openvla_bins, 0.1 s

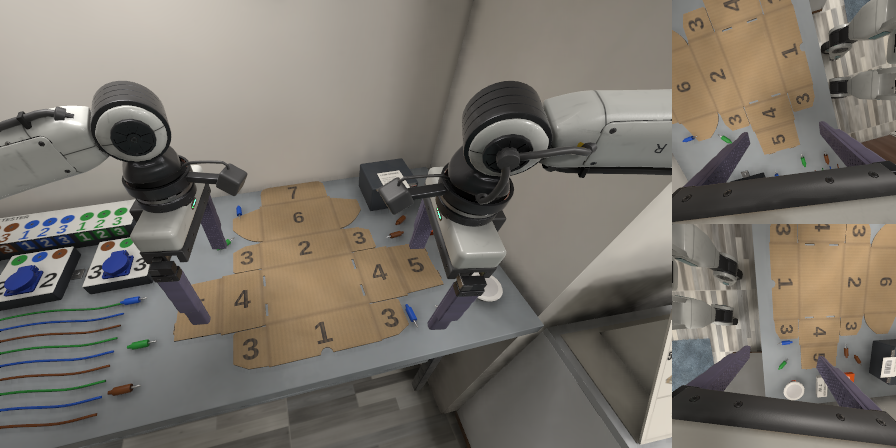R 137 82 460, -1 63 78, -4 -78 62, 123. L -198 82 482, 0 70 72, 8 71 -70, 128. Base. Camera 545, 0 -70 -72

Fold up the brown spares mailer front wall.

112 133 126 140 124 126 165 119 132 138 128 123 122 255 128 128 128
